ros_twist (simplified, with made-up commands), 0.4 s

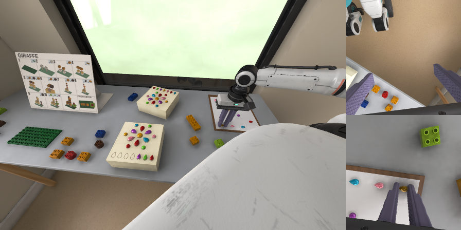R 278 -475 19, 0 0 -100, 69 73 0, 18. L 344 290 298, 0 0 -100, 0 100 0, 128. Base. Head -37 46. Camera 134 -49 468, 55 -42 -72, -61 -80 0

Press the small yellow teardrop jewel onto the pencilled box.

right_twist: {linear: {x: 0.008, y: 0.042, z: 0.096}, angular: {x: 0.00, y: 0.00, z: 0.15}}
right_gripper: {position: 0.000}
left_twist: {linear: {x: 0.000, y: 0.000, z: 0.000}, angular: {x: 0.00, y: 0.00, z: 0.00}}
left_gripper: {position: 0.128}
cmd_vel: {linear: {x: 0.000, y: 0.000}, angular: {z: 0.000}}
head: {pan: 0.00, tilt: 0.00}
